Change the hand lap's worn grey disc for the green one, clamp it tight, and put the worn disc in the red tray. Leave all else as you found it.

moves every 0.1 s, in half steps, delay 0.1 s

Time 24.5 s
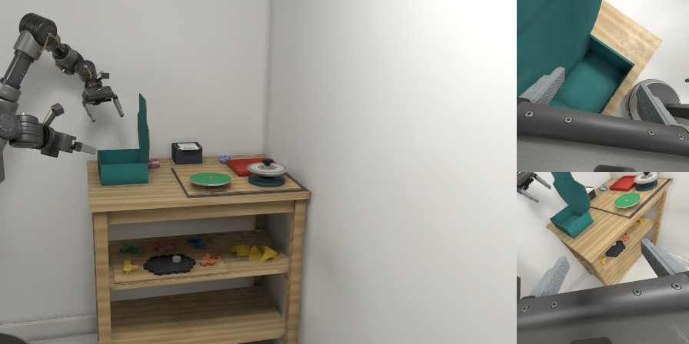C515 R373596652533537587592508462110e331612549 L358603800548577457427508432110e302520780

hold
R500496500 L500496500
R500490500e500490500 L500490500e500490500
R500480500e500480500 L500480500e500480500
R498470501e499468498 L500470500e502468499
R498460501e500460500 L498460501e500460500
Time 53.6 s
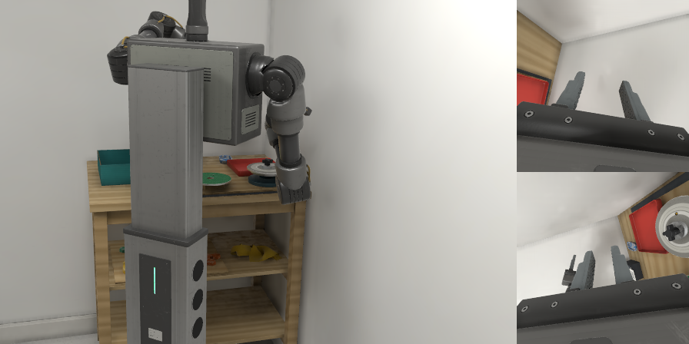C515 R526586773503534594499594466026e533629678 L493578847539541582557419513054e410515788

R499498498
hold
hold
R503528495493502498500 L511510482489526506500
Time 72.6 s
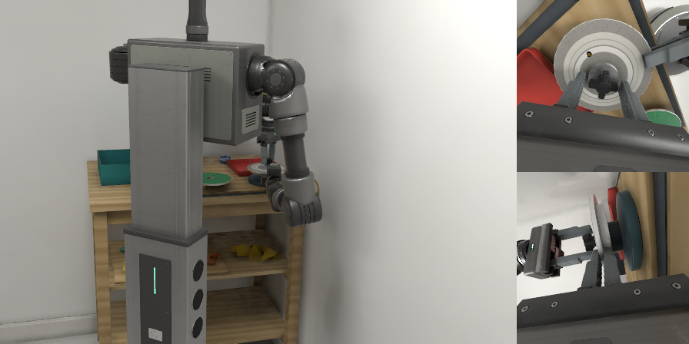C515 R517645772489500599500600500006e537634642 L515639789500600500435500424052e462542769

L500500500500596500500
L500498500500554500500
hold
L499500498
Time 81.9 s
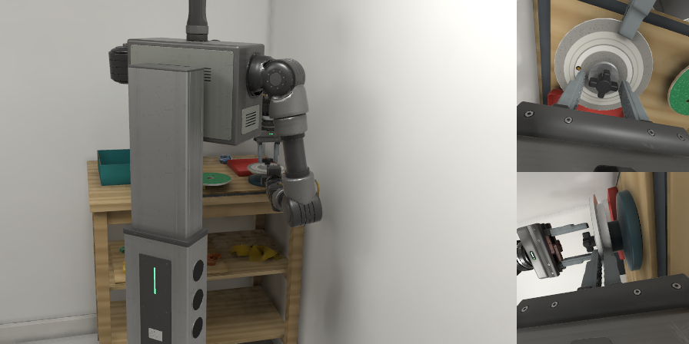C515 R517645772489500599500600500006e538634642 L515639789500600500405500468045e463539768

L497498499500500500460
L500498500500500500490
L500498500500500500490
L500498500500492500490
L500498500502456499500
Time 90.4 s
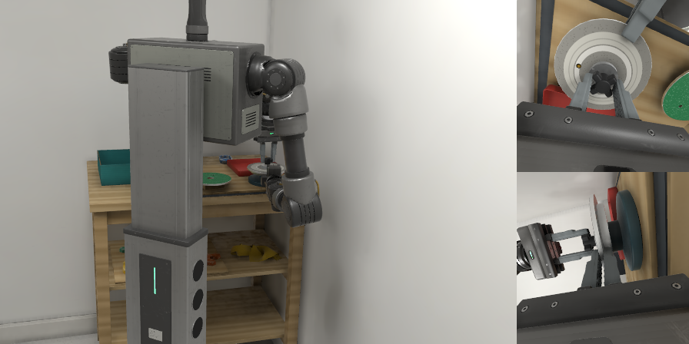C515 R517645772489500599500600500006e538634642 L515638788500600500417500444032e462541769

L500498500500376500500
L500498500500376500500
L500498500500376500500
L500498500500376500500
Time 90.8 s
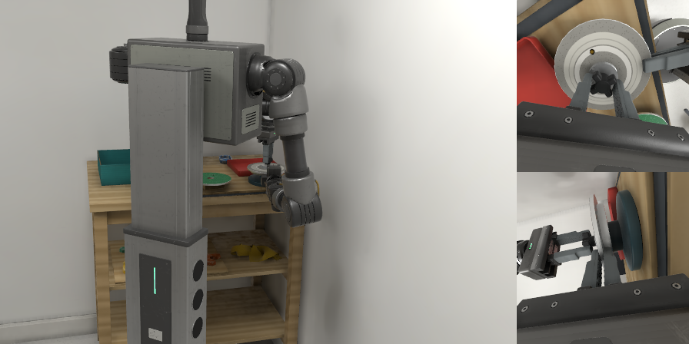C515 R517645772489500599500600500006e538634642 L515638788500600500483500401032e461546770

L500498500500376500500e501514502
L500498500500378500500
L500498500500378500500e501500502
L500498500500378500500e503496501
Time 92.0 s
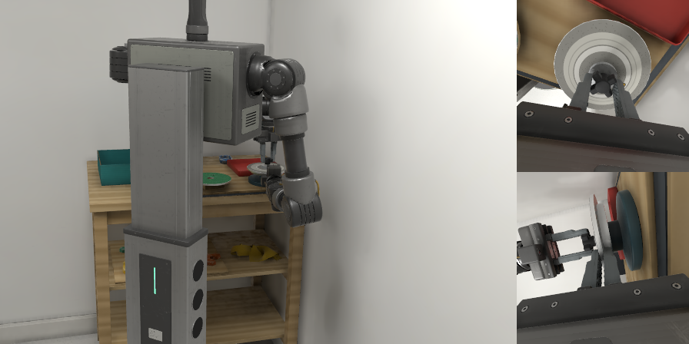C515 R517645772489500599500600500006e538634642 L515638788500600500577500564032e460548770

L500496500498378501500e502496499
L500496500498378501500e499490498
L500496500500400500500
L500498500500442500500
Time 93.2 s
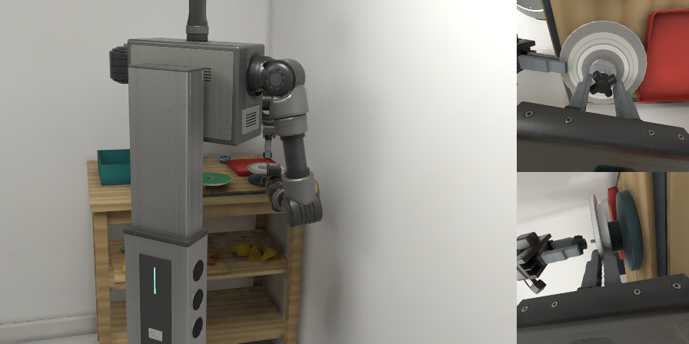C515 R517645772489500599500600500006e538634642 L514632787500600500504500600034e458541773

L458498457500590500500
L455506452500600500500
L452508451500602500500
L452508451500602500500
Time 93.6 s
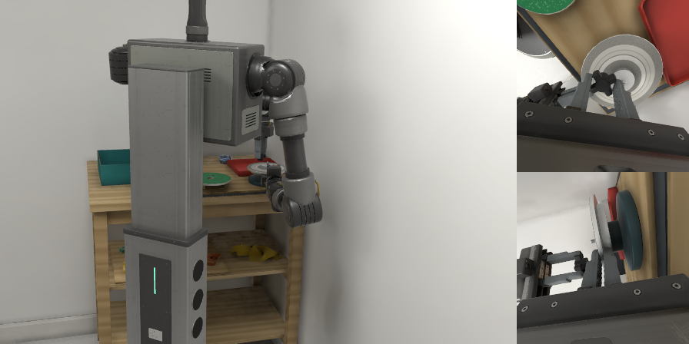C515 R517645772489500599500600500006e538634642 L505632778500600500562500579032e450536778

L453510452498602501500
L458520455498602501500
L461534458500602500500
L470560468500598500500
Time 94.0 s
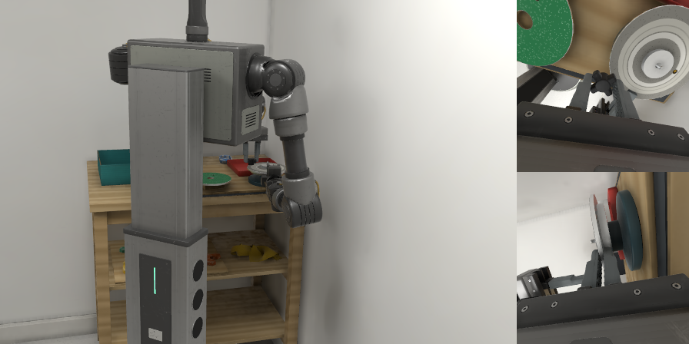C515 R517645772489500599500600500006e538634642 L497636770500600500597500523032e446534780

L477580476500592500500
L484586484500576500500
L491576490500560500500e520540489
L494558496500536500500e516532491
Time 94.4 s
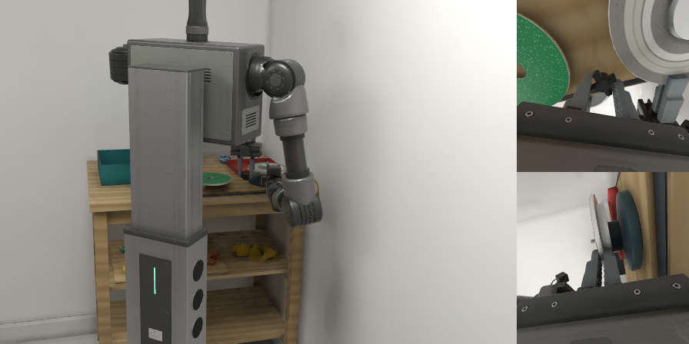C515 R517645772489500599500600500006e538634642 L494651766500600500596500471032e448542779

L499542496e507536496
L499524498502504499500
hold
hold
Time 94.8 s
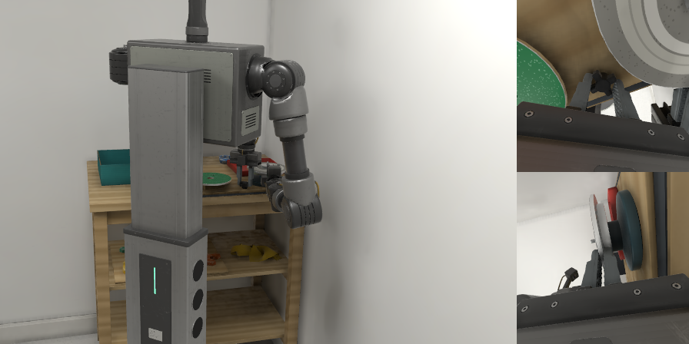C515 R517645772489500599500600500006e538635642 L494656766500600500593500464032e449546778

hold
L498506501500500500530
hold
hold
hold
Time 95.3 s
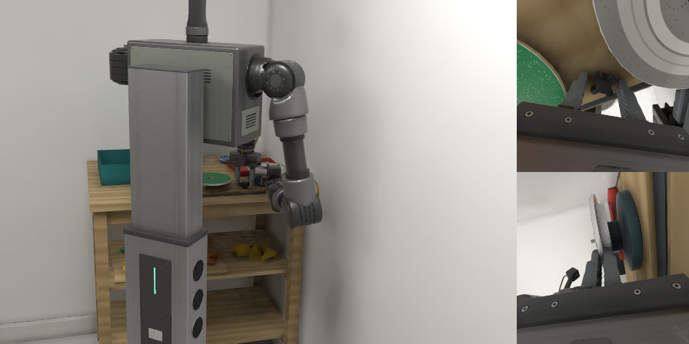C515 R517645772489500599500600500006e538635642 L493657766500600500593500463059e449547778

hold
hold
L500484500
L500458500
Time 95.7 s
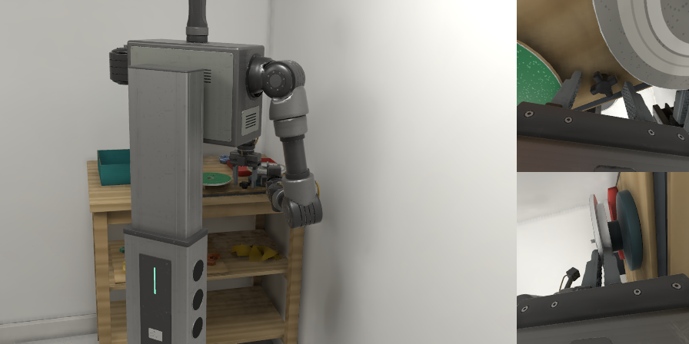C515 R517645772489500599500600500006e538635642 L493656766500600500593500464062e449546778

L503426503504502499500
L508404510509506497500
L521406525522516489500
L535430543538530481500
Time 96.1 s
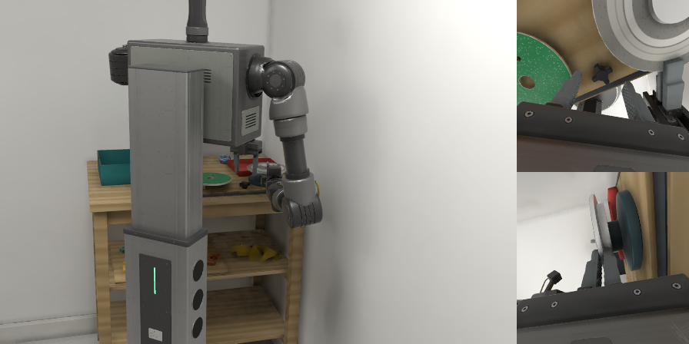C515 R517645772489500599500600500006e538635642 L495641768503600507592500460062e447533779

L548458556548538474500
L553480558551540468500
L555488558549540463500e477524518
L552492554546540460500e448548534
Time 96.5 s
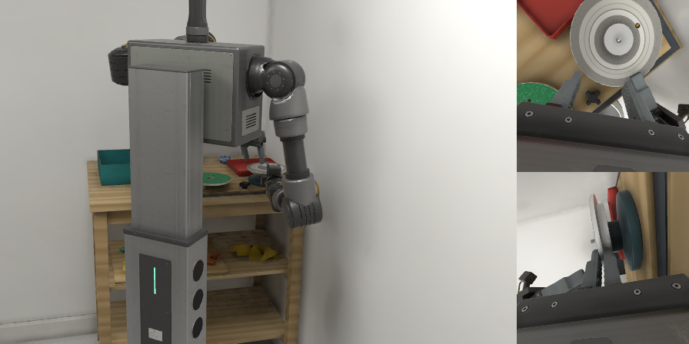C515 R517645772489500599500600500006e538634642 L505635779527590533578500438062e447530779

L553502552540538461500e434572541
L552520548533532466500e431590533
L543534541523522473500e438598523
L526542527e452590514
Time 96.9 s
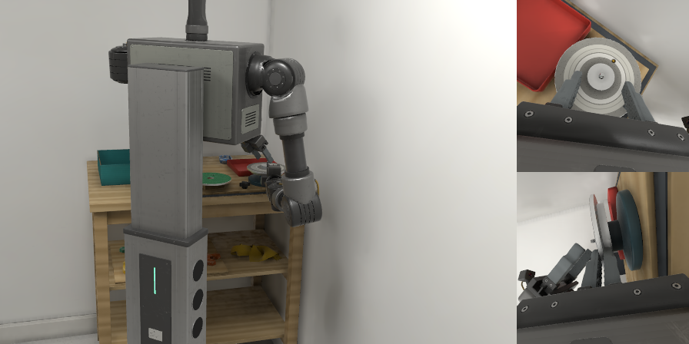C515 R517645772489500599500600500006e538634642 L514637788553573543563500422062e435545785

L511534515e470562506
L503520503501500497500
L502506499
hold
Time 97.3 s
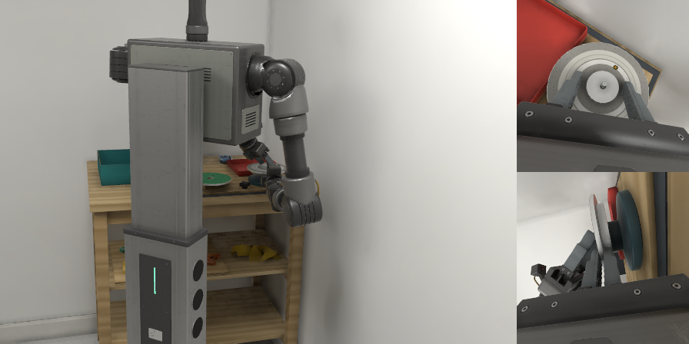C515 R517645772489500599500600500006e538634642 L516642790555571544562500422062e432553786

hold
L500500500500500500460
L500500500500500500460
L500500500500500500460
L499500498500500500460
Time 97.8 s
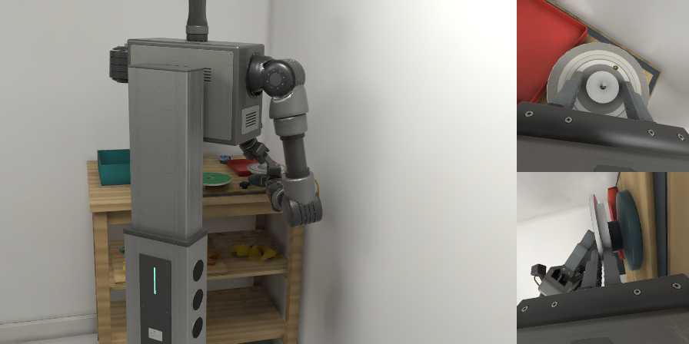C515 R517645772489500599500600500006e538634642 L516642790555571544562500422045e432553786

L499500498500500500460
L499500498500500500490
L498496501500500500490
L498484501500500500490
L498466501
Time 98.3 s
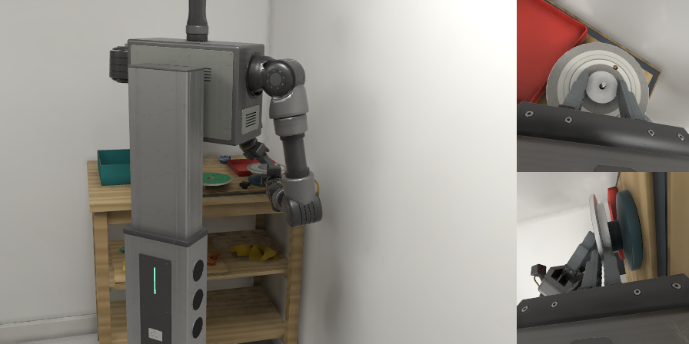C515 R517645772489500599500600500006e538634642 L516642790555571544562500422043e431552786

L499454498
L499452498
L499460498
L496468501
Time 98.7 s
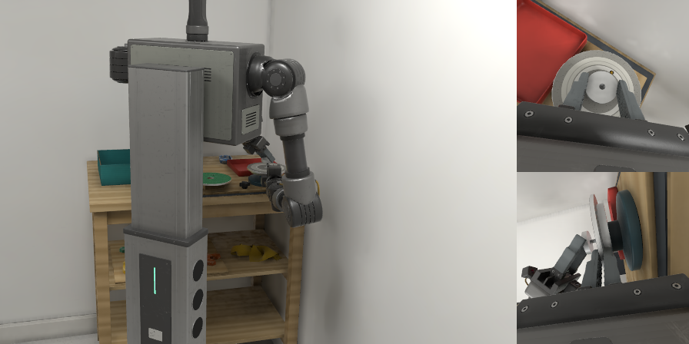C515 R517645772489500599500600500006e538634642 L516634789555571544562500422043e430547787

L480476504500492500500
L461482509500482500500
L432490516500468500500
L404500521500458500500e485502505
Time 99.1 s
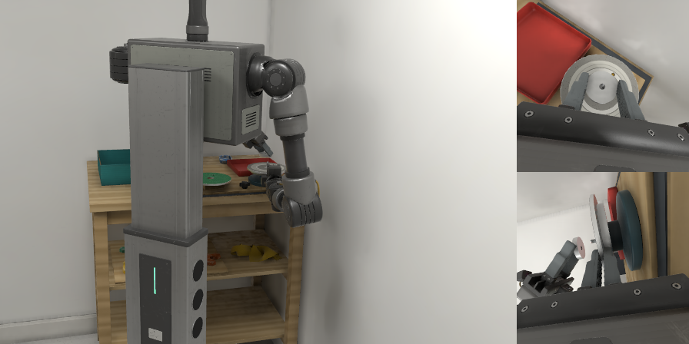C515 R517645772489500599500600500006e538634642 L511629790552571548567500426043e428545788

L388508524500452500500e490508501
L386514525501450502500e504514499
L396532524501452502500e511532494
R499496498 L411556519501458502500e514548491
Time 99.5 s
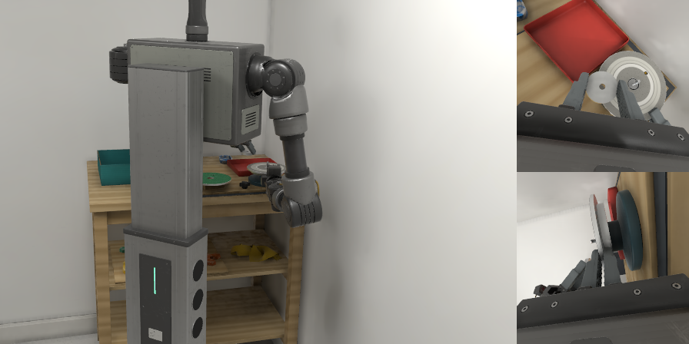C515 R517645772489500599500600500006e538634642 L491631795536571560586499449043e426547788

R499476498 L441582511501472502500e506564492
R498452501500500500500 L470594506e497568491
R496432508498500501500 L490590501e495558491
R495430523494502500500 L497576499
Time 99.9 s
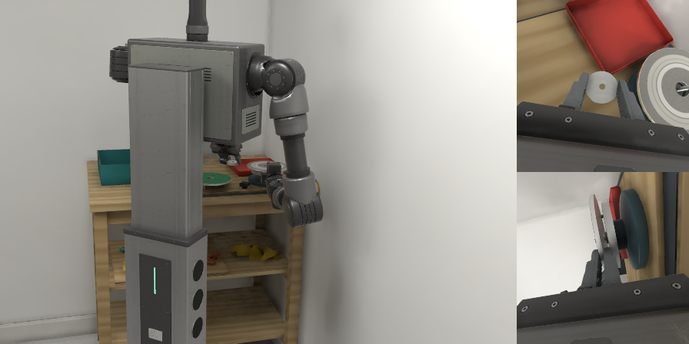C515 R517640772489502599500600498006e539634642 L481646797525571566593500464043e426559787

R489446556480502498500 L499556498
R484468592468504498500 L499540498
R479482614461504498500 L497522499
R476488619461504498500
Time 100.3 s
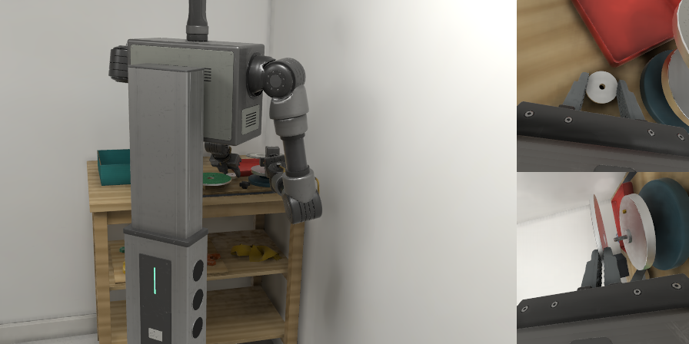C515 R514631784491519598501598481006e536633660 L481656797525571566593500464043e426564786

R477492615465502497500
R479496614470502497500
R481498607477502499500
R480500599483502499500 L502500499
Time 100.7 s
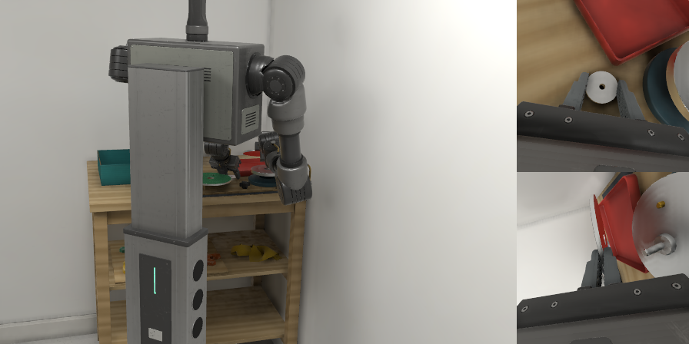C515 R510631807494542591503591458006e531625687 L481657797526571566593500464043e426564786

R484500579489502497500
R488500559493502498500
R495500529
hold
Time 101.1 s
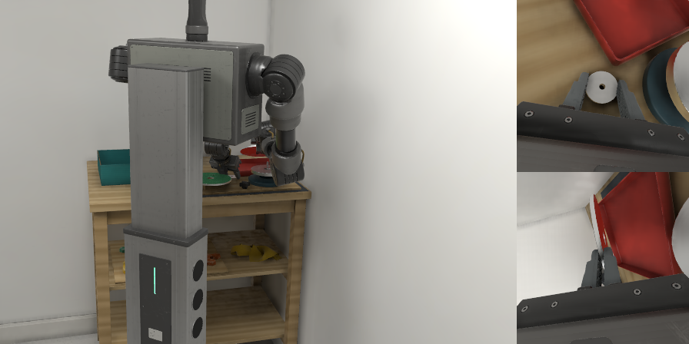C515 R507631822495550587503587450006e527618700 L481657797526571566593500464043e426564786

R502498499501500502500
hold
R500498500
R499500498502500499500
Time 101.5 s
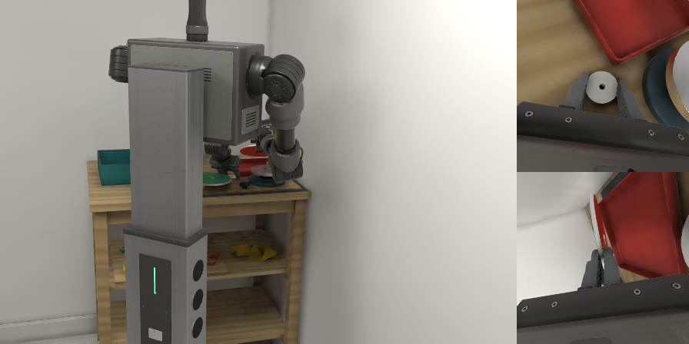C515 R507631822495550586502586450006e527618700 L481657797526571566593500464043e426564786

R499498498
hold
L500500500500500500540
hold
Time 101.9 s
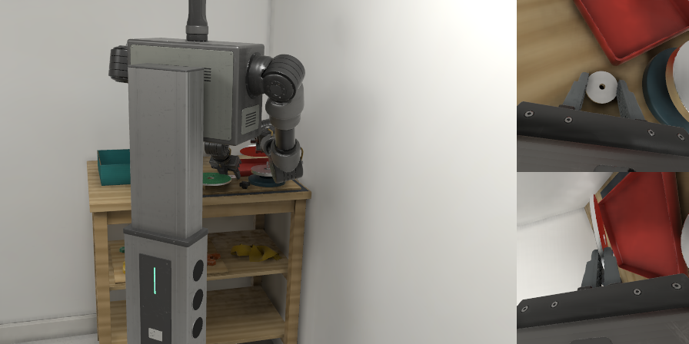C515 R507631822495550586503587450006e527618700 L481657797526571566593500464043e426564786

hold
hold
hold
hold
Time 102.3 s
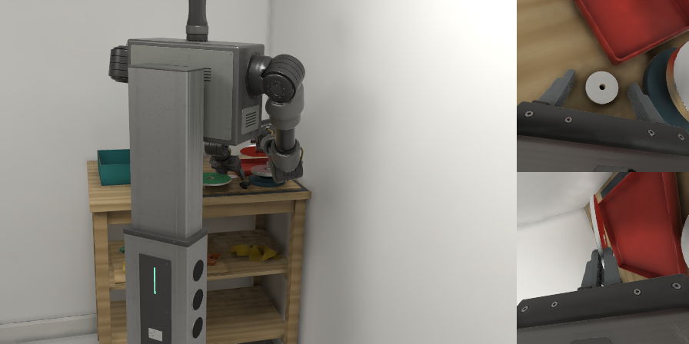C515 R507631822495550586503587450006e527618700 L481657797526571566593500464083e426564786

R498508501 L499484498496500501500
R495526504502502499500 L499458496487500504500
R495538504 L489436485475490508500e496446514
R496538501 L472428467462474513500e509434510
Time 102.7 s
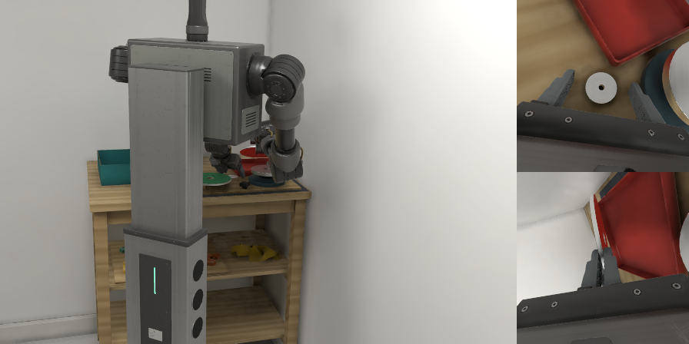C515 R507634823496550586503587450006e527618700 L481652797524575562593500464083e425558787

R499526498 L450442445454454513500e530418503
L436468427451434510500e543410496
R501504497 L423492414451422506500e528428495
R499498498 L421502408452416501500e489464506
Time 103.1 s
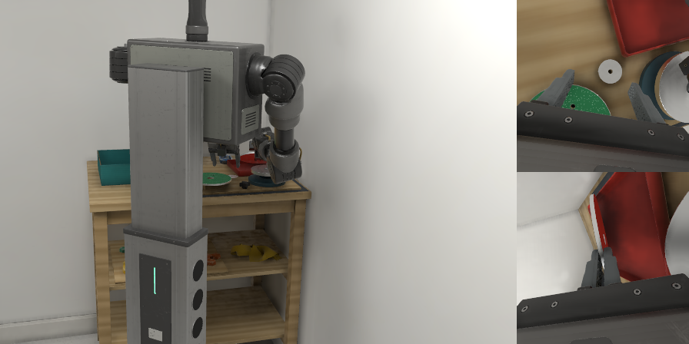C515 R506639823496550586502587450006e526618700 L472643786504591542600498495083e430544787

L421504408454416494500e446498516
L426506409456418487500e411518523
L437506418461428483500e401524520
L452504432469440483500
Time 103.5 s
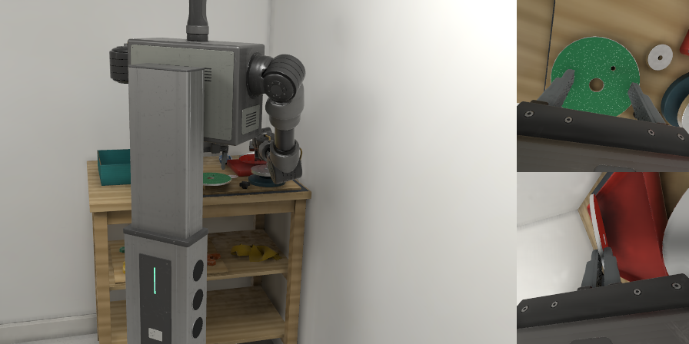C515 R506639823496550586503587450006e526618699 L457644769495599513588499547083e417545791

L470500453479460488500
L486500475490480495500
L497500491
R502498499
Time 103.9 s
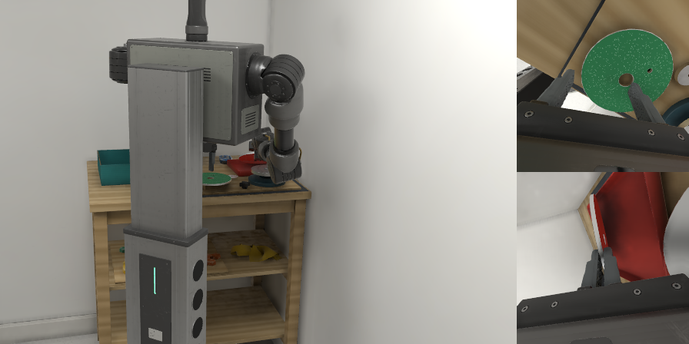C515 R506639823496550586503587450006e526618699 L452644762500600500575500566083e408547792

hold
R500498500500500500526
hold
hold
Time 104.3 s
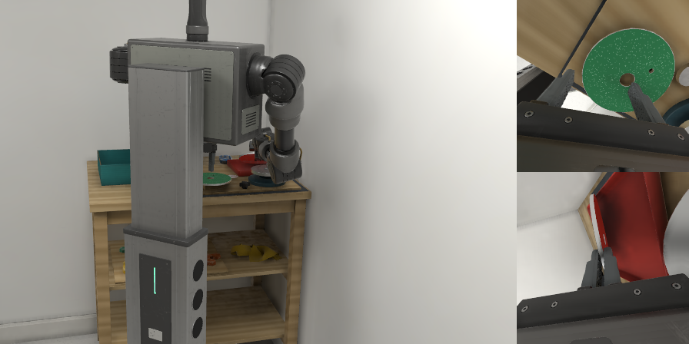C515 R506639823496550586503586450010e526618700 L452644761500600500575500566083e408547792

hold
hold
hold
R500500500
R501504508492502501500
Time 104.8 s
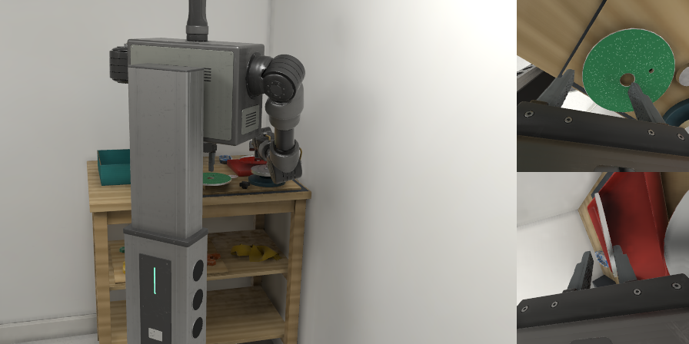C515 R506639823496550586503586450032e526618700 L452644761500600500575500566083e408547792

R503510514483502499500
R501520510475502500500
R499532498468500498500
R499540492464500499500
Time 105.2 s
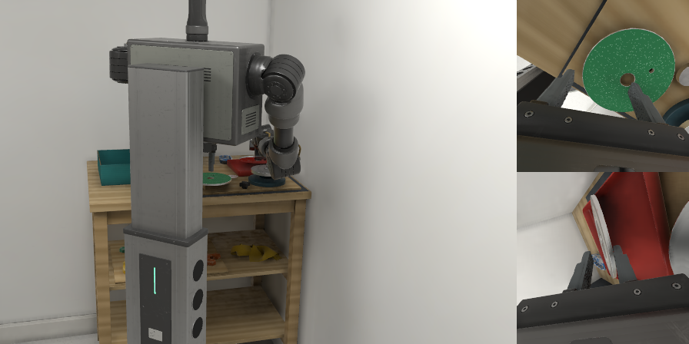C515 R507642824497560580502580440032e525614705 L452644762500600500575500566083e408547792

R501540491464500499500
R501540491464500499500
R501536491464500499500
R499530492466500499500
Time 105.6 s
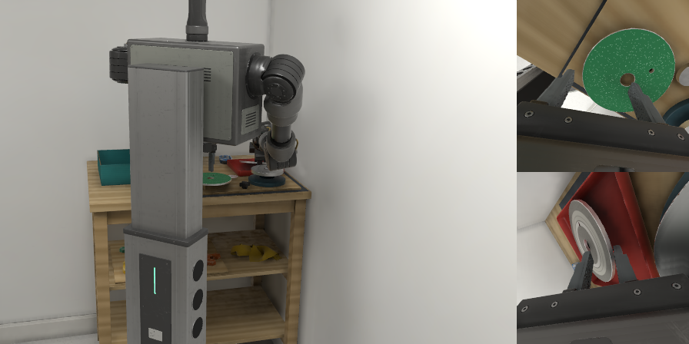C515 R507650823498577563503564423032e522608712 L452644761500600500575500566083e408547792

R497524492470500499500
R500516494478500499500
R499504492487500500500
R501478485500500500500
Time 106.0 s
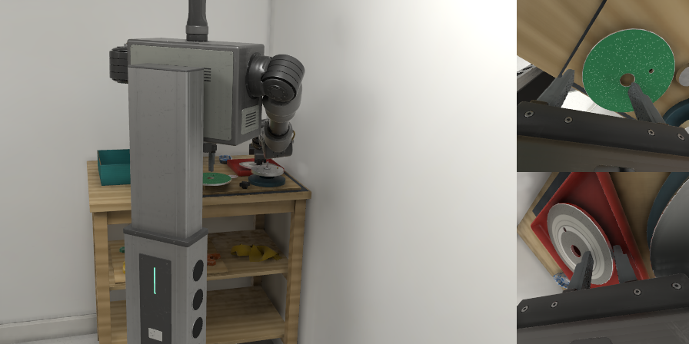C515 R507654821498587549503549413032e519602718 L452644761500600500575500566083e408547792

R500450475513500500500e505548456
R506424466530498503500e513574426
R506412462547498503500e524584408
R508406461560496503500
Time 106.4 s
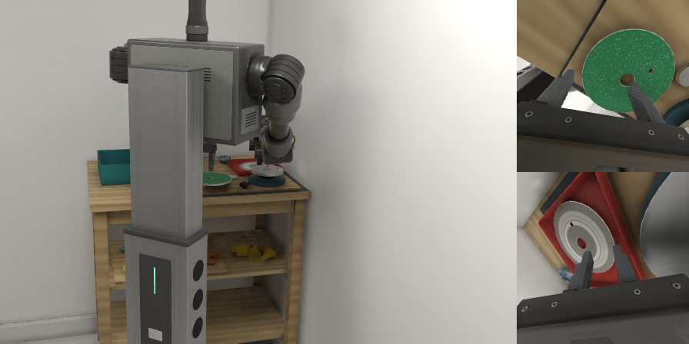C515 R507644817497581558503558419032e522613707 L452644762500600500575500566083e408547792

R506408460566496503500
R507412458567496505500
R508422447567496505500e542554391
R513444424563494505500e534552375
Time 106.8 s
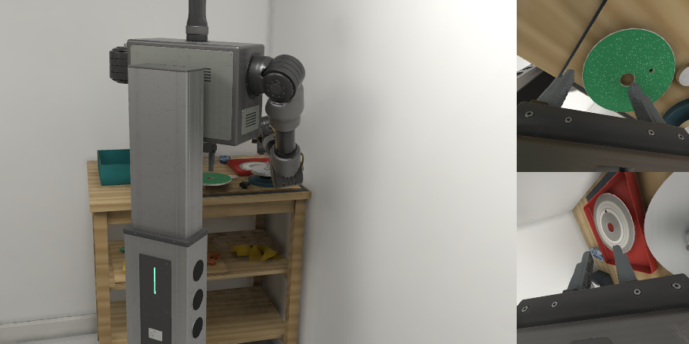C515 R509627809494551586502586449032e531625688 L452644761500600500575500566083e408547792

R516470402558496502500e529550358
R520502388545498502500e527540354
R521526386534498501500e522530356 L499502498
R521540386526498502500 L499516498
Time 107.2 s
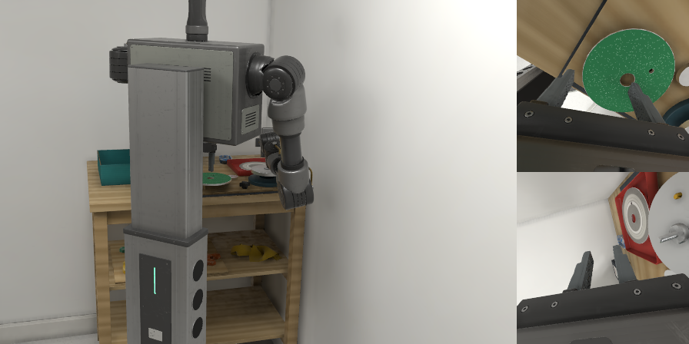C515 R512623791491520598501598480032e536633662 L452644761500600500575500566083e408547792

R522546387524498503500 L497530499
R519544393522498501500 L497534499
R519540403519498500500 L499528498
R513534426515500499500 L500522500
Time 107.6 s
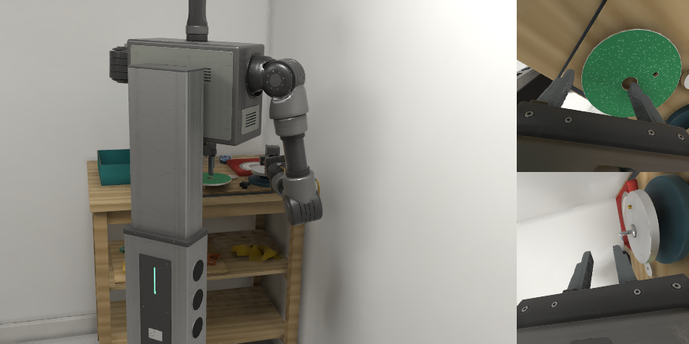C515 R516631771489505599500600495032e540633638 L452649761500600500575500566083e408552791

R508530449509500501500 L500520500
R504520473
hold
hold
